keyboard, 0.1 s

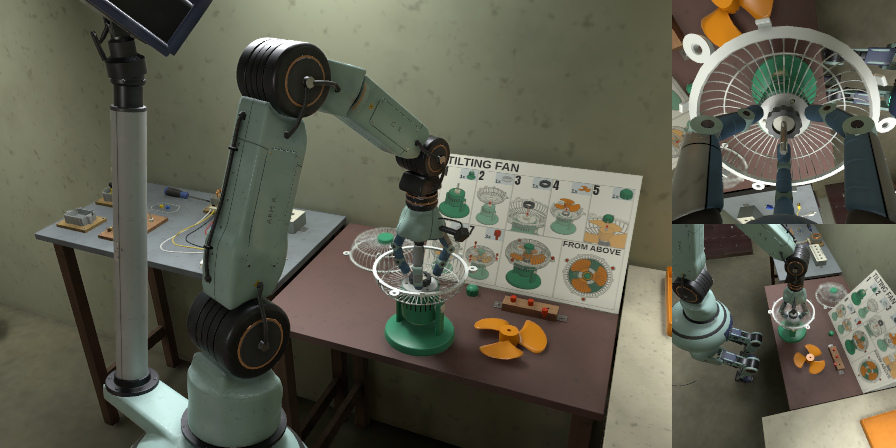R 136 647 1054, 0 100 0, -95 0 -30, 54, tips 0 -35 147, 31 18 146, -31 18 146. Base. Camera 797, -2 45 89, 100 5 0

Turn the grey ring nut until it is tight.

-
